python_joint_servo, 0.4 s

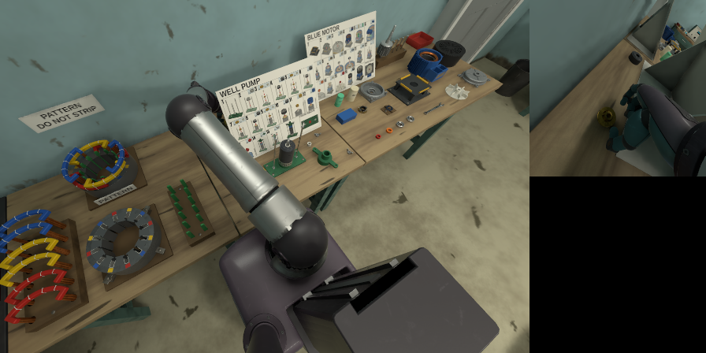R joints -14 74 -31 56 -10 51 100, 712 -112 32, 8 0 -100, 5 -100 0, 30, tips 16 16 108, 16 79 108, 6 43 74, -10 40 66, -22 39 60. Torso joints 670. Base. Head -31 60. Camera 1 120 779, 43 -25 -87, -51 -86 0
arm.servo_j([-0.243, 1.289, -0.535, 0.972, -0.180, 0.883, 1.750])
arm.gripper.move(0.030)
arm.move_thumb(0.016, 0.016, 0.108)
arm.move_index(0.016, 0.079, 0.108)
arm.move_middle(0.006, 0.043, 0.074)
arm.move_ring(-0.010, 0.040, 0.066)
arm.move_little(-0.022, 0.039, 0.060)
torso.move(0.670)
base.move(0.000, 0.000, 0.000)
head.move(-0.535, 1.051)

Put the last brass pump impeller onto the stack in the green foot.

arm.servo_j([-0.241, 1.295, -0.535, 0.972, -0.179, 0.875, 1.753])
arm.gripper.move(0.031)
arm.move_thumb(0.016, 0.015, 0.108)
arm.move_little(-0.021, 0.039, 0.060)
